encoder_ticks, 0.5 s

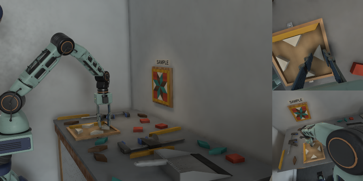R joints 13 39 38 98 -29 53 -52, 522 133 41, 0 0 -100, 100 -1 0, 44. Torso joints 307. Base. Camera 12 -1453 472, 41 90 -14, 91 -42 -3
2195,2493,2484,3167,1716,2652,1457,44,307,0,0,2048

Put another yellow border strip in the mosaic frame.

2239,2504,2444,3067,1778,2699,1521,32,307,0,0,2048
